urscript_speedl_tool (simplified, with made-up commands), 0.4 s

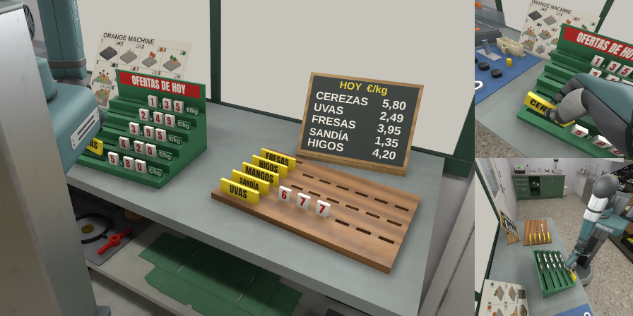R -415 472 940, -42 89 16, 42 4 91, 0, tips 15 36 124, 16 56 126, 7 44 66. Base. Camera 567, 1 49 87, 100 -2 0

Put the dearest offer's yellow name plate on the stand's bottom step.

speedl(in_tool([-0.020, 0.009, 0.023, -0.04, 0.03, 0.01]), a=5)
rq_move(255)
set_thumb([0.000, 0.000, 0.000])
set_index([0.000, 0.000, 0.000])
set_middle([0.000, 0.000, 0.000])
set_base([0.000, 0.000, 0.000])
